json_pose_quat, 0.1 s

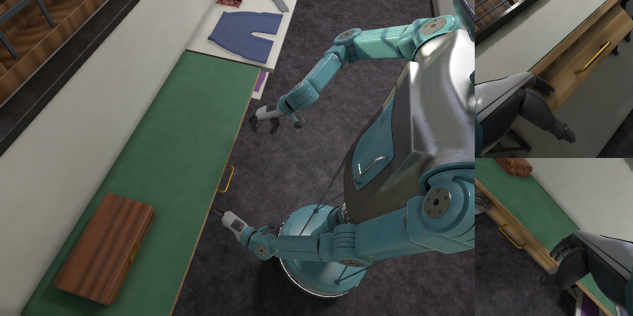R 436 -136 872, 0 0 -100, 100 9 0, 44, tips 15 17 124, 21 76 126, 4 77 126. L 499 174 676, 53 -17 -83, -79 25 -56, 94, tips 15 8 124, 21 -101 125, 4 -101 126. Base. Camera 376 516 1696, 12 -52 -85, -96 -29 4
{"right": {"position": [0.436, -0.136, 0.872], "rotation": [0.000, 0.674, 0.739, -0.002], "gripper": 0.044, "thumb": [0.015, 0.017, 0.124], "index": [0.021, 0.076, 0.126], "middle": [0.004, 0.077, 0.126]}, "left": {"position": [0.499, 0.174, 0.676], "rotation": [0.173, -0.563, 0.772, -0.237], "gripper": 0.094, "thumb": [0.015, 0.008, 0.124], "index": [0.021, -0.101, 0.125], "middle": [0.004, -0.101, 0.126]}, "base": [0.000, 0.000, 0.000]}

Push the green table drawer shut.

{"right": {"gripper": 0.043, "thumb": [0.016, 0.017, 0.124], "middle": [0.004, 0.076, 0.125]}, "left": {"position": [0.502, 0.174, 0.676], "rotation": [0.172, -0.563, 0.773, -0.236], "gripper": 0.096, "middle": [0.004, -0.104, 0.125]}}
